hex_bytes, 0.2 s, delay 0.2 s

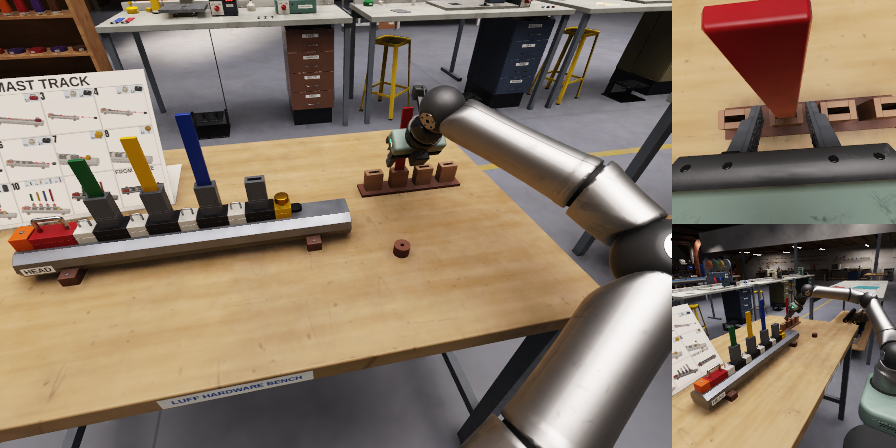R 155 398 688, -12 79 60, 98 0 20, 46. Base. Head -10 41. Camera 1330, 0 66 76, 100 0 0

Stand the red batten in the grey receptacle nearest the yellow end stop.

8008008007FF7FB7EF942800800800800800
